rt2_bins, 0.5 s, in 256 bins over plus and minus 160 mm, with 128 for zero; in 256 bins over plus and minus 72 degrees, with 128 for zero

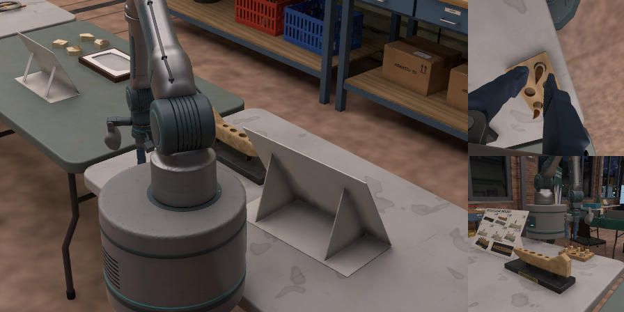R 91 411 100, 0 0 -100, -89 46 0, 32. Base. Camera -578 -1404 1229, 41 77 -49, 89 -46 0

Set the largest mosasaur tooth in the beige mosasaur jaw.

0 129 129 90 128 128 128 166 128 128 128
